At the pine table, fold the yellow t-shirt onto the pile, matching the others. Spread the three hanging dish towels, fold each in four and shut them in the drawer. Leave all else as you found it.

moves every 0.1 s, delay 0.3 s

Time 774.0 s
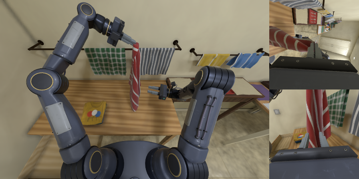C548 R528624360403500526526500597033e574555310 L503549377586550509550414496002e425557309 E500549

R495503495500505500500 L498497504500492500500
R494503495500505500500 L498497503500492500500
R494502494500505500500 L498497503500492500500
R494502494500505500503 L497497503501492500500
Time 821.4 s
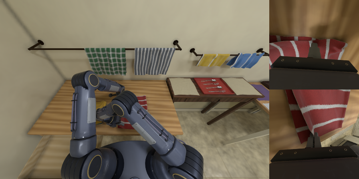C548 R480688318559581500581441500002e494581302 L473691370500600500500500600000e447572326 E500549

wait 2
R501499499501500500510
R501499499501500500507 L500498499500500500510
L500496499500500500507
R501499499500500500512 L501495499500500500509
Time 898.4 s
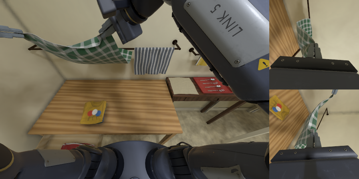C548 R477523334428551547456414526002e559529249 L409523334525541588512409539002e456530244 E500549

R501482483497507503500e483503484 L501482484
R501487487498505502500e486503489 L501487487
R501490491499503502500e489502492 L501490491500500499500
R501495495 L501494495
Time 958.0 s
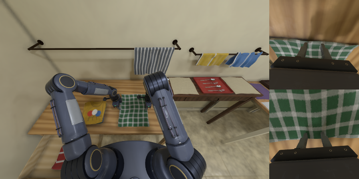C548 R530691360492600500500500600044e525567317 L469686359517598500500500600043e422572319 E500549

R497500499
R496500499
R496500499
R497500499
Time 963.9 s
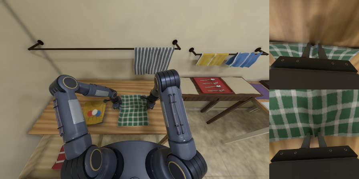C548 R531692359479598501500499600018e538566321 L469692359518598500500500600023e422576321 E500549

hold
hold
hold
R500502499500500500495 L500500499500500500495
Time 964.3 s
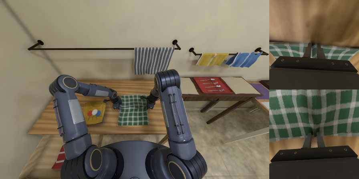C548 R531692359479598501500499600017e538566321 L469692359518598500500500600016e422576321 E500549

hold
R501502499500500500495
hold
R500502498
hold
R500502498499500500494 L501500499500500501494
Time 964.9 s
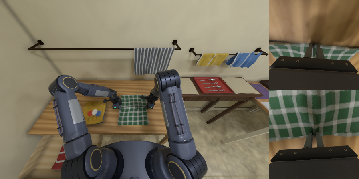C548 R531692359479598501500499600013e538566321 L469692359518598500500500600012e422576321 E500549

R500502498499500500494 L501500499500500501494
R501502498499500500495 L501500500500500500500
hold
hold
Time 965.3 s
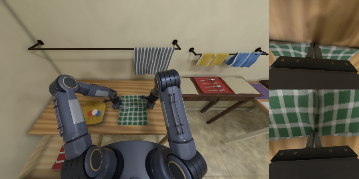C548 R531692359479598501500499600004e538566321 L469692358517598500500500600004e422576321 E500549

hold
hold
hold
hold
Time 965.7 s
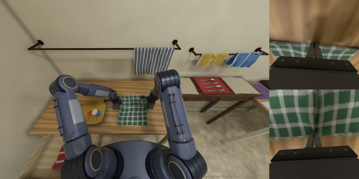C548 R531692359479598500500500600003e538566321 L469692359517598500500500600004e422576321 E500549

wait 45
R500500498 L500497499
R500497498 L500494499
R501493498 L501491499
R501489499 L501489499
R500487499 L500487499
R500486499 L500486499
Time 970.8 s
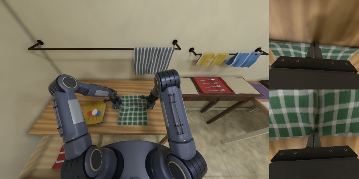C548 R531692359479598500500500600002e538566321 L469691358517598500500500600004e422575321 E500549

R500486499 L500486499
R501486499e495493493 L501486499
R501486499 L501486499
R500486499 L500486499
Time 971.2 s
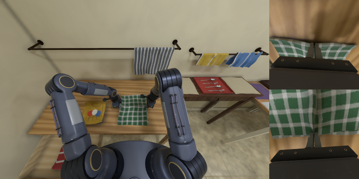C548 R531687359479598500500500600002e538563318 L469687358517598500500500600004e421572319 E500549

R500488499 L500488499
R500489499 L500489499
R501492499 L500492499
R500494499 L501494499
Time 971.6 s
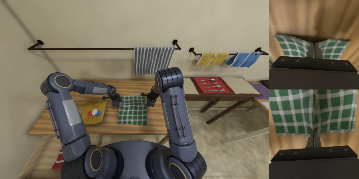C548 R532682359479598500500500600002e537559315 L469682359517598500500500600004e421569316 E500549

R500497499
hold
hold
L500499499
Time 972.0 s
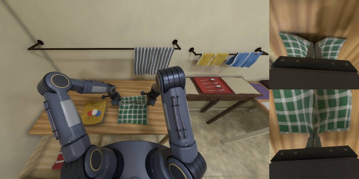C548 R532678359479598500500500600002e537557313 L469678358517598500500500600004e421567315 E500549

R500500499 L500500499
R499501499 L500501499
R498504499 L500503499
R497506500 L500504500e497506503
R496508499 L500505499
R495508499 L500506499
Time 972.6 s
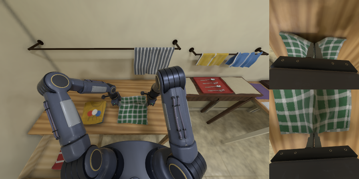C548 R531678359479598500500500600002e537557313 L469678358517598500500500600004e421567315 E500549

R495508499 L499506499
R495508499 L500506500
R496509499 L500505499
R496508499 L500505499
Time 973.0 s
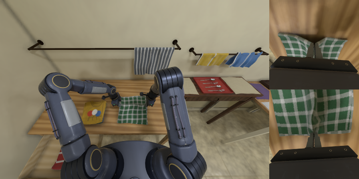C548 R530682359479598500500500600002e536559315 L469680358517598500500500600004e420569316 E500549

R497505499 L500504499
R498504499 L500503499
R499502499501500500510 L500501499
R500501499501500500505 L500500499
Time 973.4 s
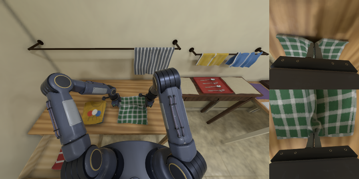C548 R528685359479598500500500600002e535562317 L468683358517598500500500600004e421570317 E500549

R500499499500500500509
hold
hold
hold
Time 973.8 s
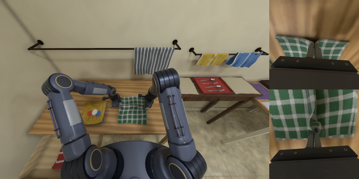C548 R527686359479598501500499600002e535562317 L468684358517598500500500600004e421570317 E500549

R500498499500500500509
hold
hold
R501499499
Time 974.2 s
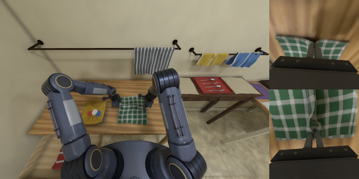C548 R527686359479598500500500600011e535562317 L468684358517598500500500600004e421571317 E500549

R501499499500500500507
hold
hold
hold
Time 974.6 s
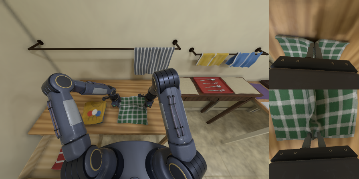C548 R527686359479598500500500600020e535562317 L468684358517598500500500600004e421570317 E500549

R500499499501500500503
hold
R501498499500500500504
R503496499
R505495500500500500506
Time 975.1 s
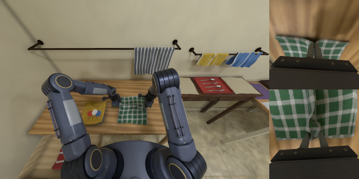C548 R527686359479598500500500600030e535562317 L468684358517598500500500600004e421570317 E500549

R506494499
R507495499500500500506
R508497499
R508500499500500500503e502501502
